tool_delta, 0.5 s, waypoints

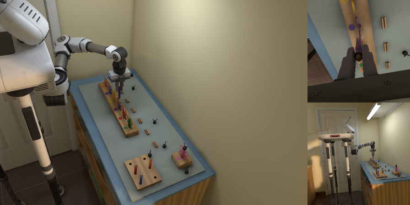R -111 911 1143, 0 100 0, 89 0 45, 13. Base. Camera 1117, 6 66 75, 100 -9 0

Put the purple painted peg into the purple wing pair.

R509502514500501500487 B500500500
